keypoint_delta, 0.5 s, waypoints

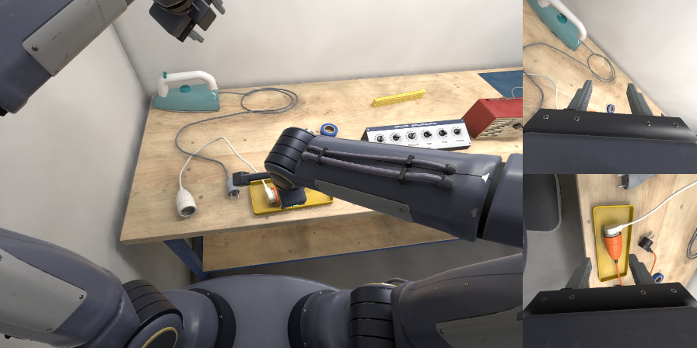R 51 475 296, 2 94 35, -23 -34 91, 61. L -104 203 509, 13 64 76, 69 -61 40, 56. Camera 629, 0 82 58, 100 0 0

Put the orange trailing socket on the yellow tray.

done
